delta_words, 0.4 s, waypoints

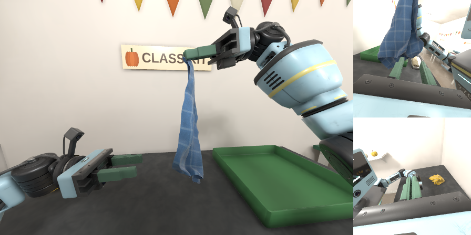R 30 -90 308, -96 20 -20, -21 0 98, 2. L -98 163 245, 100 -8 4, 4 -1 -100, 41. Base. Head -6 12. Camera 369, 0 20 98, 100 0 0

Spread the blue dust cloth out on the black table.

R open 3 L right 0 tipaway 0 B500500500 E500500
